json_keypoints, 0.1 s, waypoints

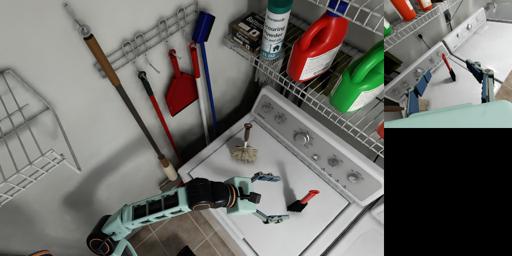R 565 -20 386, 69 -45 -56, -58 -82 -5, 104. Camera 317 -57 1177, 22 45 -86, 77 -62 -13
{"arm": {"points": [481.5, 34.7, 452.6, 600.5, 30.8, 388.8, 528.8, -70.5, 382.3]}}

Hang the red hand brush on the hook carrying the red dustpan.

{"arm": {"points": [494.3, 17.9, 454.7, 611.1, 25.2, 389.2, 550.6, -77.3, 378.9]}}
